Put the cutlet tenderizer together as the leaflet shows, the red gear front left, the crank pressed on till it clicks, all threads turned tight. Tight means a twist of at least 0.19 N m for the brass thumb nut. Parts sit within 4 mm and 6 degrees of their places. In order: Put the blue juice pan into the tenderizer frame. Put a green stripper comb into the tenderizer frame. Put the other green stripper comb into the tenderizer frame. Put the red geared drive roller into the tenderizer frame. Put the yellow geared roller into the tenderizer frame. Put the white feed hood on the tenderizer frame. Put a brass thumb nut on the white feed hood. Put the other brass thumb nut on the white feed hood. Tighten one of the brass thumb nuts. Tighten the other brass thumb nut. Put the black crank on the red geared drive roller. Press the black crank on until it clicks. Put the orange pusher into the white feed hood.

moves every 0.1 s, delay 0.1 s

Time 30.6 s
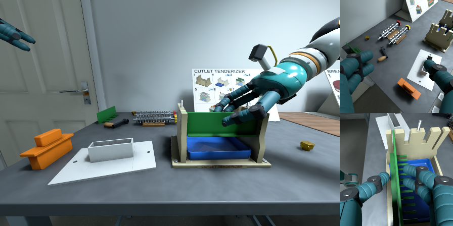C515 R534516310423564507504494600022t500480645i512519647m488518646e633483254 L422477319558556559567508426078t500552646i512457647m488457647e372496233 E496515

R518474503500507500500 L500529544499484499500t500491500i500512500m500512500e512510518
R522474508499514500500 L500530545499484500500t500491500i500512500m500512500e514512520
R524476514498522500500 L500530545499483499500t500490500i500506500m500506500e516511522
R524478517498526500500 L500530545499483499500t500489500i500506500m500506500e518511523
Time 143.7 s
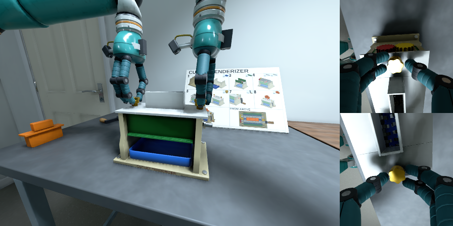C514 R522506314499600500527500596023t500479645i512522646m488517645e571450257 L478507325499600500526500596027t500522646i512480646m488477647e407464312 E529514

R500501501500449501500i500495500m500498502 L499501499500449500500i500505500
R501500501500461500500t500504501i500494500m500497501 L499500499501461500500i500505500m500506500
R501501500500480500500t500502499i500497499m500499499 L499500499500480500500t500497498i500501499m500502499
R500500499500506500500t500508496i500492497m500495497 L500500500500506500500t500490496i500505498m500507497
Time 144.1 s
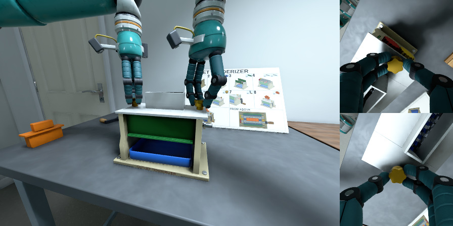C514 R522507315500600500463500593019t500482646i512519647m488516647e571452258 L478508325499600500463500593019t500519646i512484647m488481647e407462312 E529514

R500499499500533500500t500513494i500488495m500491496e500494499 L501500501500533500500t500485493i500509496m500512495
R500499499500550499500t500514494i500487495m500490496 L501499501500549500500t500487495i500508497m500511496
R499499499500555499500t500508497i500491497m500495499 L501499501500555500500t500489496i500506498m500510497
R499499499500555500500t500509497i500490497e499492498 L502499500500555500500t500488495i500506498m500511496
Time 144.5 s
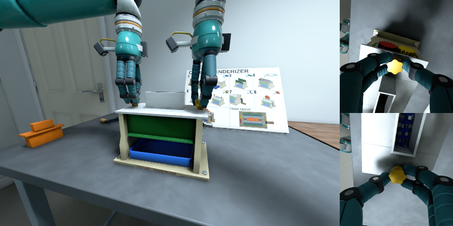C514 R522507314500600500513500599016t500483645i512518646m488513645e571451258 L478508325499600500512500599016t500517645i512486645m488482646e407463312 E529514

R499499499500555500500i500491497m500497499 L502499500499555500500t500489496i500505499m500510497
R499499500500554500500 L502499500499554500500t500488495i500506498m500511496
R499499500500551500500 L502499499500551500500t500486494i500508497m500512496e502500501
R499499500500539500500t500505498i500496498m500498499 L502499499500539500500t500493497i500504498m500506498
